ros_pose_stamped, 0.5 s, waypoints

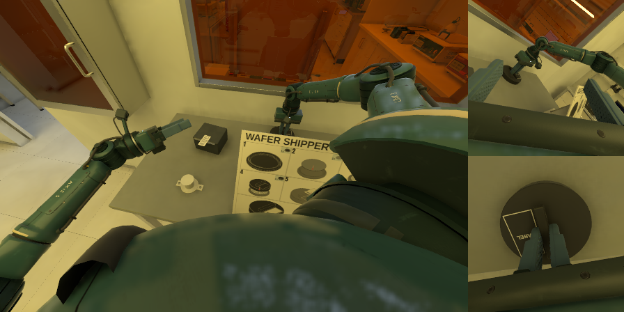R 446 -565 884, 1 0 -100, 68 74 0, 11. L 488 -124 1106, -3 -100 9, -84 8 54, 110. Base. Head -34 51. Camera 90 -40 1410, 53 -36 -77, -56 -83 0
right_pose: {position: {x: 0.4461, y: -0.5651, z: 0.8845}, orientation: {x: 0.363, y: 0.932, z: 0.001, w: 0.005}}
right_gripper: {position: 0.0112}
left_pose: {position: {x: 0.4881, y: -0.1245, z: 1.1064}, orientation: {x: 0.586, y: -0.333, z: 0.344, w: 0.654}}
left_gripper: {position: 0.1100}
base: {forward: 0.0000, left: 0.0000, turn_left: 0.000}
head: {pan: -0.590, tilt: 0.882}

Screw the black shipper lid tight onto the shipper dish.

right_pose: {position: {x: 0.4474, y: -0.5671, z: 0.8814}, orientation: {x: 0.400, y: 0.916, z: 0.002, w: 0.001}}
right_gripper: {position: 0.0000}
left_pose: {position: {x: 0.4901, y: -0.1265, z: 1.1051}, orientation: {x: 0.587, y: -0.333, z: 0.342, w: 0.654}}
base: {forward: -0.0005, left: -0.0002, turn_left: 0.000}
